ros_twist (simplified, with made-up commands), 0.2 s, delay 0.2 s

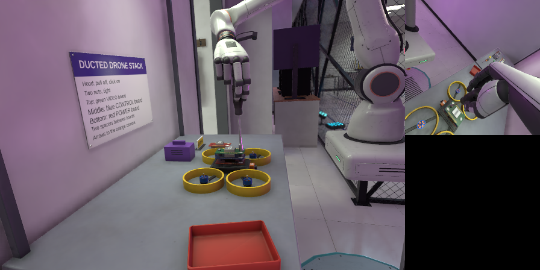R 493 69 1140, 1 1 -100, -33 94 1, 27, tips 21 40 177, 34 88 178, 9 90 178, -14 61 79, -31 60 72. Base. Camera 383 887 1215, 28 -93 -25, -96 -27 -8

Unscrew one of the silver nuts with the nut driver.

twist: {linear: {x: 0.000, y: -0.001, z: 0.004}, angular: {x: 0.01, y: 0.01, z: -1.77}}
gripper: {position: 0.047}
thumb: {thumb_x: 0.005, thumb_y: -0.014, thumb_z: 0.000}
index: {index_x: 0.005, index_y: 0.024, index_z: 0.000}
middle: {middle_x: 0.000, middle_y: 0.019, middle_z: 0.000}
ring: {ring_x: 0.000, ring_y: -0.011, ring_z: 0.037}
little: {little_x: 0.004, little_y: -0.006, little_z: 0.017}
cmd_vel: {linear: {x: 0.000, y: 0.000}, angular: {z: 0.00}}
